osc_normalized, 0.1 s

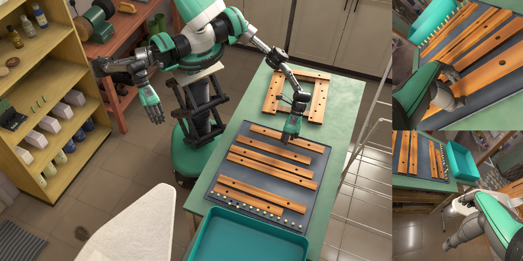R 347 -398 271, 0 0 -100, 100 0 0, 96, tips 15 -12 123, 21 106 124, 4 106 125, -13 107 122, -28 104 102. L 644 133 38, 0 0 -100, -56 83 0, 35, tips 15 -22 124, 24 -71 125, 6 -72 125, -10 -41 62, -21 -39 57. Base. Camera 1412 -723 1449, -57 28 -77, 50 87 -6

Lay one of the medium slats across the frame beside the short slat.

[0.000, 0.000, 0.000, 0.000, 0.000, 0.000, -1.00, 0.000, 0.000, 0.000, 0.000, 0.000, 0.000, 0.000, 0.000, 0.000, 0.000, 0.000, 0.000, 0.000, 0.000, 0.000, 0.001, -0.005, 0.054, 0.000, 0.000, 0.000, 0.58, 0.000, 0.000, 0.000, 0.000, 0.000, 0.000, 0.000, 0.000, 0.000, 0.000, 0.000, 0.000, 0.000, 0.000, 0.000, 0.000, 0.000, 0.000]
